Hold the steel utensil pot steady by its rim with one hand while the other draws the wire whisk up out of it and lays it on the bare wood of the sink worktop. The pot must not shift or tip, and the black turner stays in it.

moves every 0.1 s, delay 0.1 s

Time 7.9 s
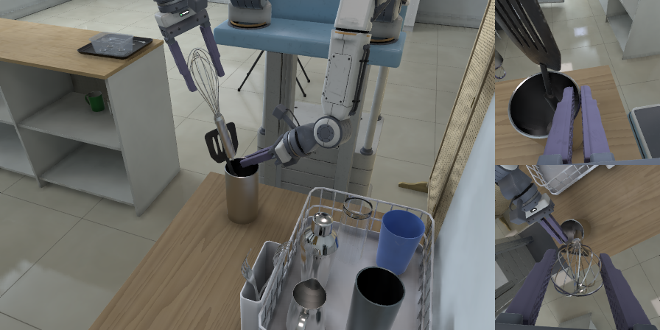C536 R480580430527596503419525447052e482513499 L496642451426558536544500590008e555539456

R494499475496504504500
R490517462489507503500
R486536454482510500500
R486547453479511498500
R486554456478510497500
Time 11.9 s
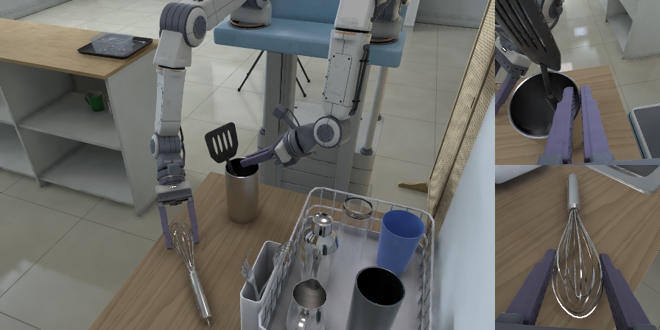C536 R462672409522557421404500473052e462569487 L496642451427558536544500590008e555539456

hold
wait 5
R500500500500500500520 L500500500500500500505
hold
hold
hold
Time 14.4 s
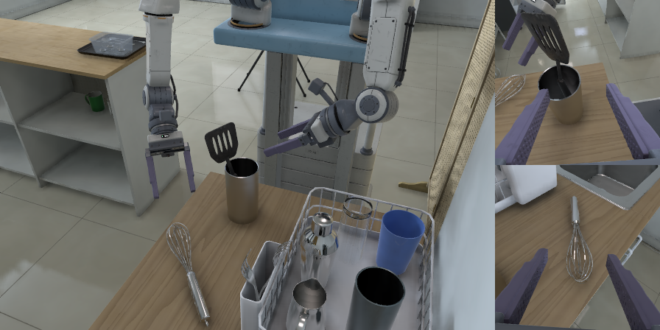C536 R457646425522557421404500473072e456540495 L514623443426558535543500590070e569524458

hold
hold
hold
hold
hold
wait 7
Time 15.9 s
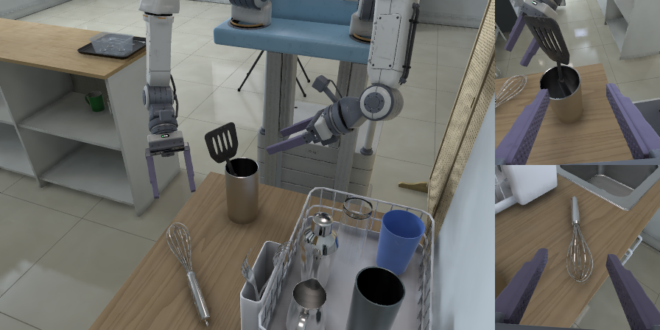C536 R457646425522557421404500473072e456540495 L515622443426557536544500590070e570523458

done
